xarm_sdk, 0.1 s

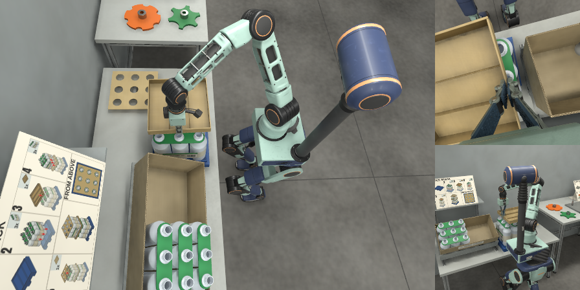R 457 29 936, -1 -1 -100, -3 100 -1, 3. Base. Camera 411 549 1941, -10 -40 -91, -99 6 9
arm.set_servo_cartesian([456.6, 28.9, 936.3, -179.7, -0.4, -178.0])
arm.set_gripper_position(17)
base.move(0.0, 0.0, 0.0)

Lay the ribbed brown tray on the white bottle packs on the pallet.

arm.set_servo_cartesian([461.9, 36.0, 936.3, -179.6, 0.2, -179.9])
arm.set_gripper_position(0)
base.move(0.0, -0.1, 0.0)
